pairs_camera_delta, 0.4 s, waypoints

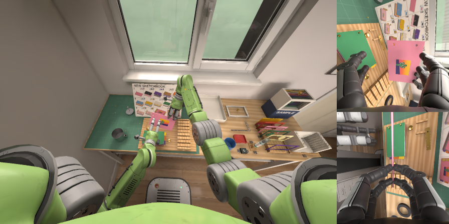R 21 37 759, -29 81 51, 5 -52 85, 0, tips 19 -6 145, 18 6 145, -18 6 145, -18 -6 145. L -95 112 734, 2 -37 93, 30 -88 -36, 118, tips 18 67 147, 18 -67 147, -18 -67 147, -18 67 147. Base. Head 2 55. Camera 881, 0 -58 -82

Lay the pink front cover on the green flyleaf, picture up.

R: position x=-16 y=-1 z=+6 rotation rx=-1.8 ry=-1.4 rz=+1.9 thumb thumb_x=+0 thumb_y=+28 thumb_z=-19 index index_x=+0 index_y=-39 index_z=-30 middle middle_x=+0 middle_y=-38 middle_z=-30 ring ring_x=+0 ring_y=+40 ring_z=-31 | L: position x=+17 y=-35 z=+23 rotation rx=+7.6 ry=+0.7 rz=+2.0 grip=-1 index index_x=+0 index_y=+0 index_z=+0 middle middle_x=+0 middle_y=+0 middle_z=+0 ring ring_x=+0 ring_y=+0 ring_z=+0 | base forward=+0 left=+0 turn_left=+0.0
